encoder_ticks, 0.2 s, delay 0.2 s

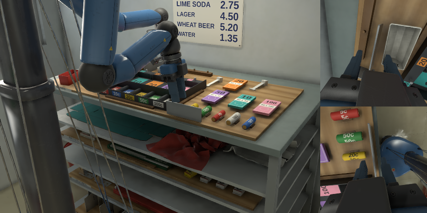R joints 1 -23 130 -10 -106 83, 287 -257 90, 1 -17 -99, -100 -6 0, 34. L joints -14 39 50 -4 -75 -73, 693 80 84, 25 1 -97, -97 -4 -25, 53. Torso joints 797. Base. Camera -600 -883 514, 72 58 -39, 61 -79 -5
2059,1783,3530,1931,841,2990,34,1889,2491,2621,1998,1192,1219,53,797,0,0,2048

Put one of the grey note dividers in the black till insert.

2059,1783,3530,1931,841,2991,34,1883,2506,2542,1995,1256,1230,53,797,0,0,2048
